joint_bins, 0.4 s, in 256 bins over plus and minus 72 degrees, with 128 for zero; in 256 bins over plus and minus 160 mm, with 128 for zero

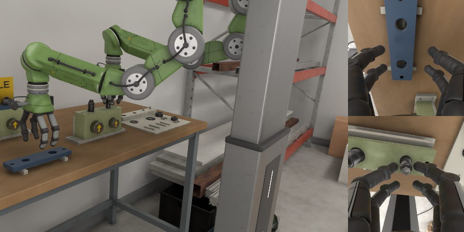R joints -31 5 56 45 131 133 -118, 494 53 138, 0 0 -100, 18 -98 0, 24, tips 18 -20 147, 18 20 147, -18 19 147, -18 -19 146. L joints 31 -6 41 69 132 131 -79, 436 414 68, 0 0 -100, 100 0 0, 70, tips 18 44 147, 18 -42 147, -18 -42 147, -18 43 147. Torso joints 837. Base. Camera -428 957 426, 54 -80 -25, -81 -58 9

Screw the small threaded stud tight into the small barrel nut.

130 126 137 117 132 122 62 50 128 128 128 128 128 128 128 128 128 128 128 128 128 128 128 128 128 128 128 142 128 128 128 128 128 128 128 128 128 128 128 128 128 128 128 128
